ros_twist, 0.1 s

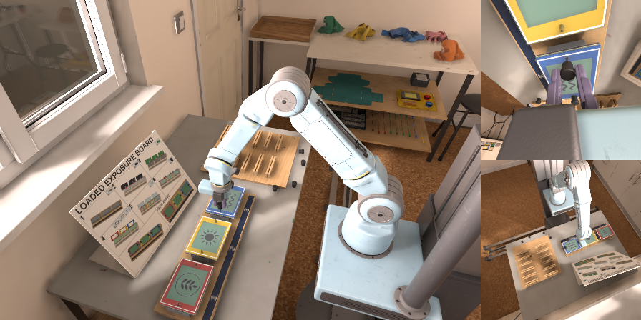R 536 10 832, 1 0 -100, 100 2 1, 20. Base. Camera 244 689 1665, 24 -72 -65, -95 -30 -1

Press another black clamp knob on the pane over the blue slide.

twist: {linear: {x: 0.000, y: 0.000, z: 0.000}, angular: {x: 0.00, y: 0.00, z: 0.00}}
gripper: {position: 0.000}
cmd_vel: {linear: {x: 0.000, y: 0.000}, angular: {z: 0.00}}
